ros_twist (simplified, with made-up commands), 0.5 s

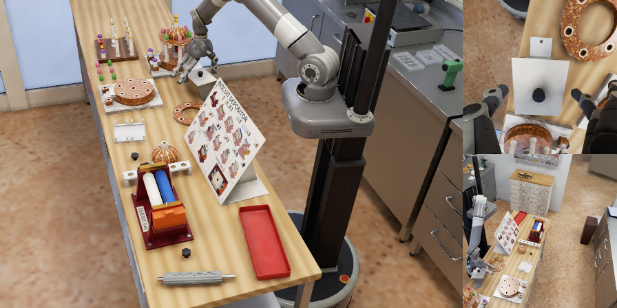R 425 -512 98, 0 0 -100, 89 45 0, 125, tips 0 -75 176, 30 124 157, 0 73 178, -30 125 157. Base. Camera 625 1538 1333, -14 -76 -64, -99 13 5

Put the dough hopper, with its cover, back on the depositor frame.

twist: {linear: {x: 0.000, y: -0.002, z: -0.104}, angular: {x: 0.00, y: 0.00, z: 0.00}}
gripper: {position: 0.126}
thumb: {thumb_x: 0.000, thumb_y: 0.000, thumb_z: 0.000}
index: {index_x: 0.000, index_y: 0.000, index_z: 0.000}
middle: {middle_x: 0.000, middle_y: 0.000, middle_z: 0.000}
ring: {ring_x: 0.000, ring_y: 0.000, ring_z: 0.000}
cmd_vel: {linear: {x: 0.000, y: 0.000}, angular: {z: 0.000}}
